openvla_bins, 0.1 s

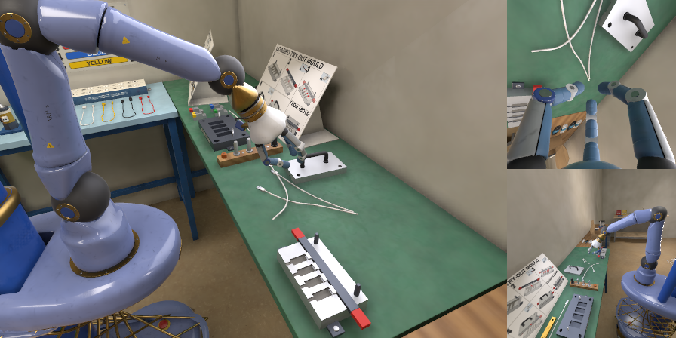R 93 -28 723, 58 61 53, 76 -65 -8, 25, tips 0 -21 146, 17 10 146, -18 10 146. Base. Camera 532, -4 -83 -55

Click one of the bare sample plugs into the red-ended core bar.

124 119 149 133 122 134 49 128 128 128 128 128 128 128 128 128 128 128 128
